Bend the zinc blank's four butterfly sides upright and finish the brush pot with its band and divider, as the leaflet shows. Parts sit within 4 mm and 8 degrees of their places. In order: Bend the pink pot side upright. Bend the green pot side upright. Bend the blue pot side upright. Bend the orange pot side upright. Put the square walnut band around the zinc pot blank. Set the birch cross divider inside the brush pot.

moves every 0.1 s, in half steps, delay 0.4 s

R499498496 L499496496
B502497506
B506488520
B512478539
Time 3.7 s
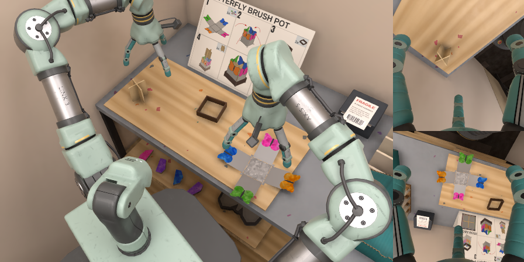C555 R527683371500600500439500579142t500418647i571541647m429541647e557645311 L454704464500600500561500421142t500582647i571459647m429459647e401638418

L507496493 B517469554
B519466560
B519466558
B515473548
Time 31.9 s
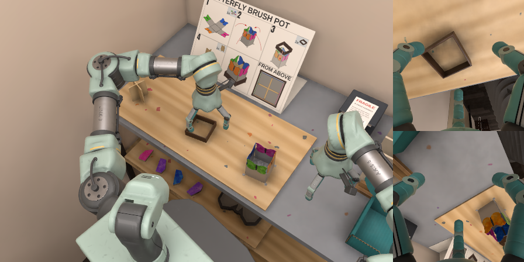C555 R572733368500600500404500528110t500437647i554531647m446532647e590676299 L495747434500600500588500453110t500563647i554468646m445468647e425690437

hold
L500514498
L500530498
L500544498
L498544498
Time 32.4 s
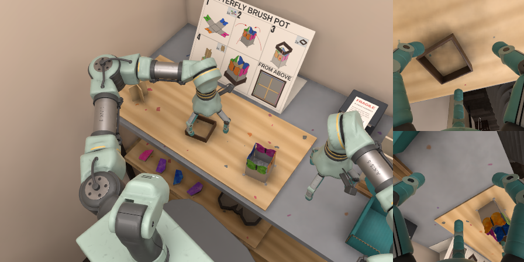C555 R572733368500600500404500528110t500437647i554531647m446532647e590676299 L495751434500600500589500453110t500563647i554468646m445468647e425693437

L498532498
hold
hold
hold
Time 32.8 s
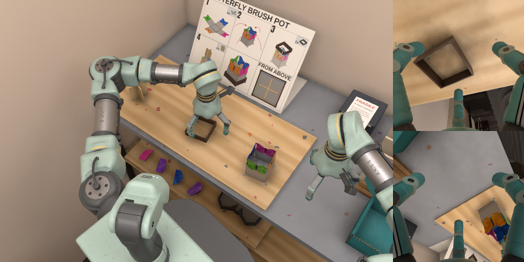C555 R572733368500600500404500528110t500437647i554531647m446532647e590676299 L495756434500600500588500453110t500563647i554468646m445468647e425696437

L501498496
hold
Li490506501m510506501
hold
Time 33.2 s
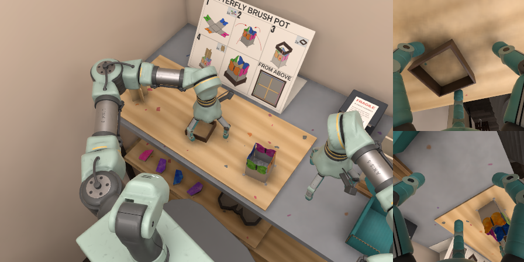C555 R572733368500600500404500528110t500437647i554531647m446532647e590676299 L495759434500600500589500453110t500563647i554468646m445468647e425697437

Li490506501m510506501
Li490506500m510505500
Li490505500m510505500
hold
Li491502500m509502500
Li491501499
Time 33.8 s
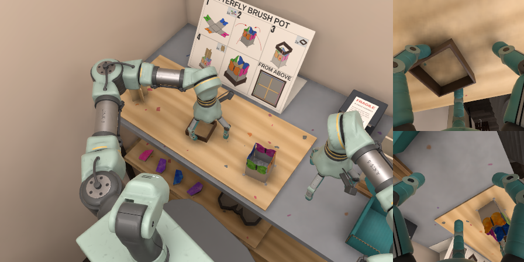C555 R572733368500600500404500528110t500437647i554531647m446532647e590676299 L495759434500600500589500453097t500563647i547474647m453474648e425697437

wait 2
L498480498
L498458498
L500422498
L501394496
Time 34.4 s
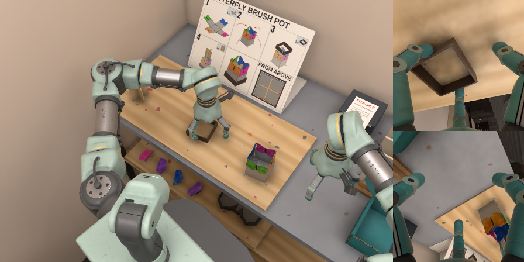C555 R572733368500600500404500528110t500437647i554531647m446532647e590676299 L495759434500600500588500453095t500563647i546476647m454476648e425697437

L501376496
L501372496
L499392496
L499418496
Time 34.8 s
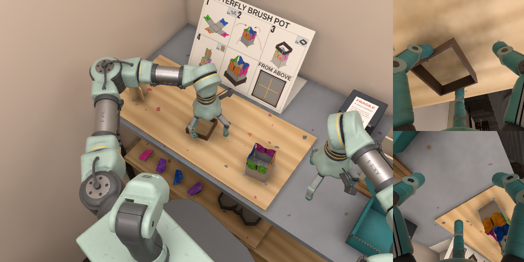C555 R572733368500600500404500528110t500437647i554531647m446532647e590676299 L495752434500600500588500453095t500563647i546476647m454476648e425692437

L499450496
L500474498
hold
hold
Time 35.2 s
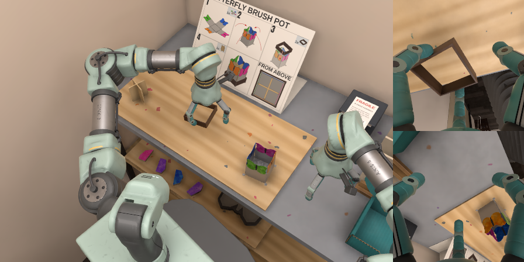C555 R572733368500600500404500528110t500437647i554531647m446532647e590676299 L495734434500600500588500453095t500563647i546476647m454476648e425683436

hold
L510498488500488500500
L524498478500474500500
L546498460500452500500
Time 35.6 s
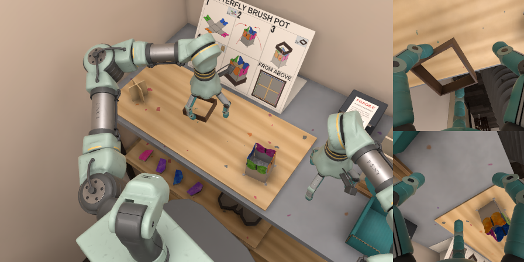C555 R572733368500600500404500528110t500437647i554531647m446532647e590676299 L495730434500600500588500453095t500563647i546476647m454476648e425681435

L567496445500432500500
L584496430500414500500
L596496420500400500500e619520496
L601498415500394500500
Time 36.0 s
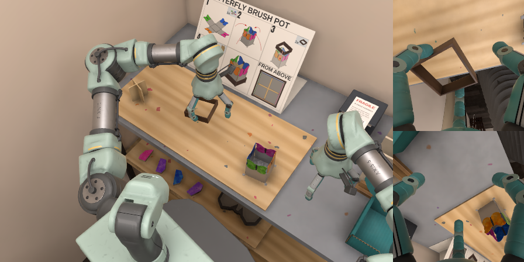C555 R572733368500600500404500528110t500437647i554531647m446532647e590676299 L497730432500600500592500460095t500563647i546476647m454476648e427682435

L604498412500390500500
L604498412500390500500
L602498413502390500500
L597498418502398500500
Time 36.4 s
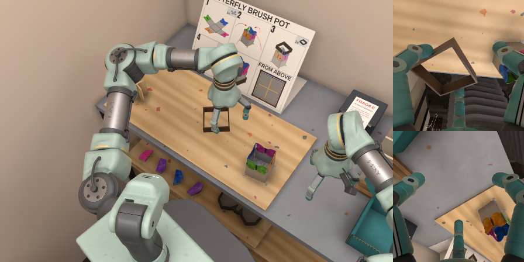C555 R572733368500600500404500528110t500437647i554531647m446532647e590676299 L512730421500600500599500512095t500563647i546476647m454476648e445684435

L585500426500408498500
L563510445500432498500
L539516465500456498500
L517516483500478500500
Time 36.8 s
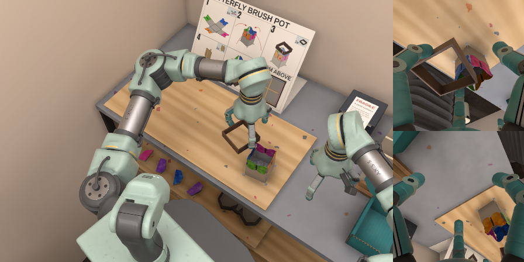C555 R572733368500600500404500528110t500437647i554531647m446532647e590676299 L527730409500600500580500560095t500563647i546476647m454476648e460686433

hold
hold
hold
L498498498
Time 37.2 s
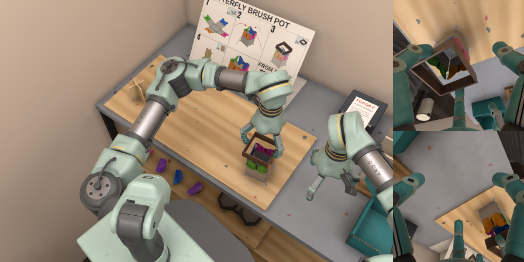C555 R573733368500600500404500528110t500437647i554531647m446532647e590676299 L537732401500600500553500585095t500563647i546476647m454476648e474689428

hold
hold
hold
L496498499
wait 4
L498508500498498500500
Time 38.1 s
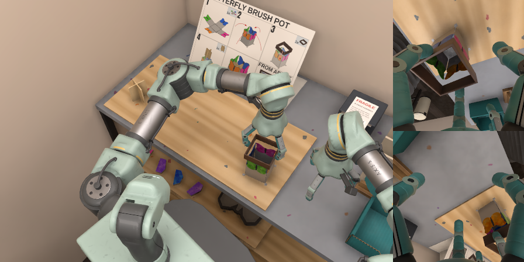C555 R572733368500600500404500528110t500437647i554531647m446532647e590676299 L538733400500600500551500586095t500563647i546476647m454476648e475690427

L498518502496498501500
L498526502
L498526502
L498518500498500500500
hold
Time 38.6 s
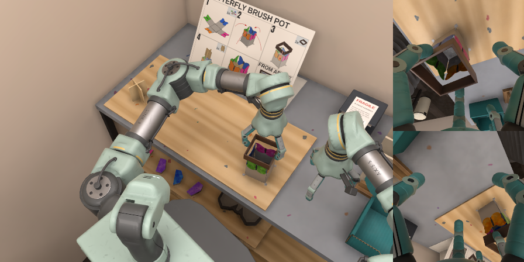C555 R572733368500600500404500528110t500437647i554531647m446532647e590676299 L537733400500600499551501586095t500563647i546476647m454476648e475690427

hold
hold
hold
L500514498
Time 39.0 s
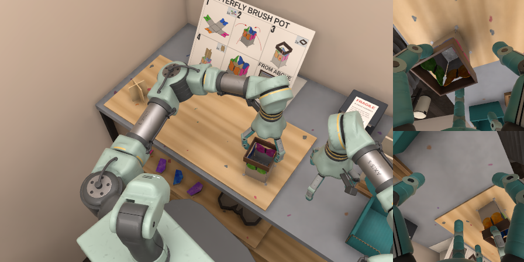C555 R572733368500600500404500528110t500437647i554531647m446532647e590676299 L537737401499600498550502586095t500563647i546476647m454476648e474694428

L500532498
L500558498e504550501
L500574498e504562499
L500582500
L500580500
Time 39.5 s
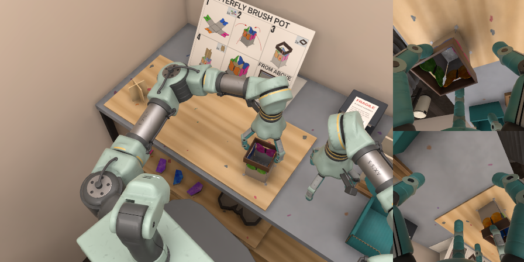C555 R572733368500600500404500528110t500437647i554531647m446532647e590676299 L537739401499600497550503586095t500563647i546476647m454476648e474696428

L498568500
L498552498
L498530498
hold
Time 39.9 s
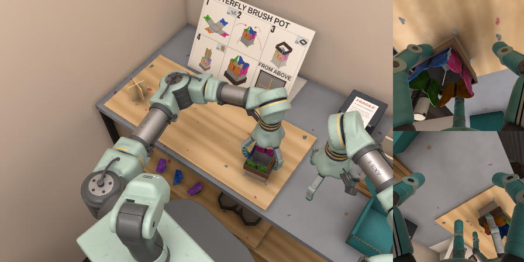C555 R572733368500600500404500528110t500437647i554531647m446532647e590676299 L538752401499600497550503586095t500563647i546476647m454476648e474705428

hold
hold
hold
Li496501500m505501500
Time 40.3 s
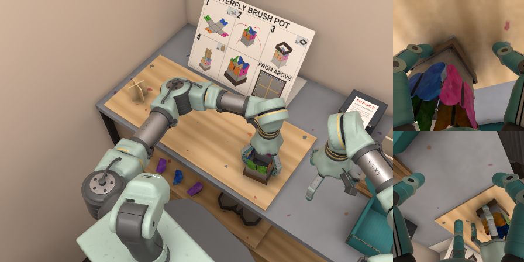C555 R572733368500600500404500528110t500437647i554531647m446532647e590676299 L538759401499600497550503586095t500563647i546476647m454476648e474710428

L498494500i499500500m500500501
L498484500t500502500i501499500m499499500
L498466500t500503500i502498500m498498500
L498438498t500505500i503498500m497498500
L498412498502500500500i508495500m494496500
L498390498504500499500t500499500i507495500m495495499
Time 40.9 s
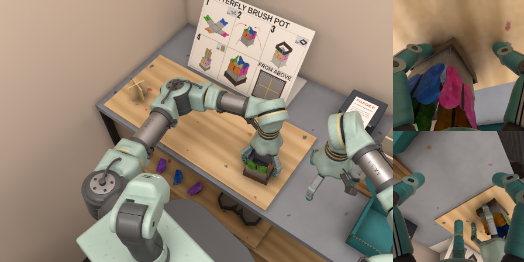C555 R572733368500600500404500528110t500437647i554531647m446532647e590676299 L538759401499600497550503586096t500563647i547476647m453476648e473710428

L498384498t500497500i504495500m496496499
L498400498504500499500t500496500m498497499
L498424498i500498499
L498454498
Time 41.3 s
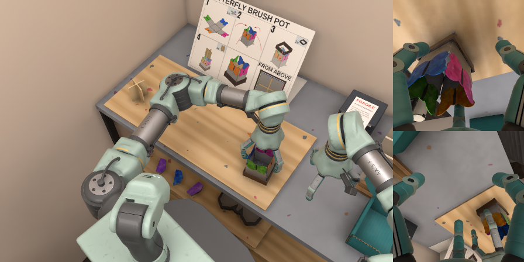C555 R572733368500600500404500528110t500437647i554531647m446532647e590676299 L538749401500600498550502586107t500568647i552473647m448473648e474705428

hold
hold
hold
hold
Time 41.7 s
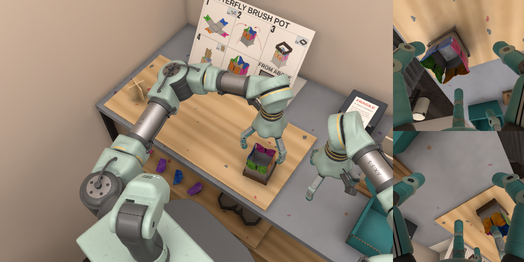C555 R572733368500600500404500528110t500437647i554531647m446532647e590676299 L538734401500600500550500586110t500564647i554469647m446469647e475692428

L486498508500504500500t500491500i492505500m506503499
L470498519500510500500t500487500i489507500m509505499
L444498538500518500500i489506500m510505500
L423498555500526500500t500494500i489506500m511506500e423502532
L402498569500532502500t500497500i489506500m511506500e402500537
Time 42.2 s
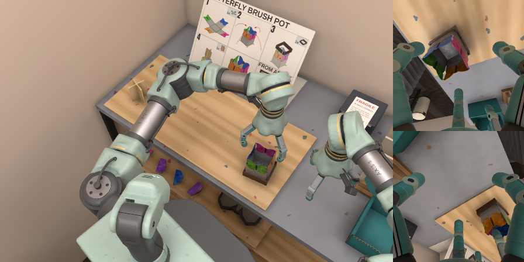C555 R572733368500600500404500528110t500437647i554531647m446532647e590676299 L538733401500600500551500586106t500561647i553469646m447470647e475690427

L390498579500538502500t500496500i490506500m510506500
L383496584500540502500t500493500i491505500m510506500
L380496585502542502500t500488500i496503500m504503500
L381498583501540504500t500488500i496502500m504503500
